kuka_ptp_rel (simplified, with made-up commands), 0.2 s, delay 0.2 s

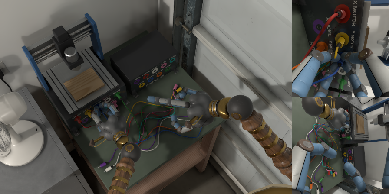R joints 90 30 -83 136 49 -80 65, 623 -254 1116, 66 41 -63, 67 -70 25, 32, tips 0 -26 163, 146 0 158, 0 26 163, -146 0 157. L joints 10 37 -72 65 -47 -47 -43, 904 -64 915, 98 -5 -21, 19 70 69, 8, tips 0 15 176, 13 -1 175, -1 -13 174, -14 1 175. Torso joints 451. Base. Camera 158 167 2301, 42 -27 -87, -58 -81 -3

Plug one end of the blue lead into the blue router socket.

R: PTP_REL {A1 -0.05, A2 0.00, A3 -0.01, A4 0.04, A5 -0.06, A6 -0.02, A7 0.06}
L: PTP_REL {A1 -0.84, A2 0.09, A3 0.41, A4 -0.46, A5 -0.18, A6 -1.22, A7 0.48}
L: GRIP(0.0)
SET_base({forward 0.1, left 0.1, turn_left 0.05})
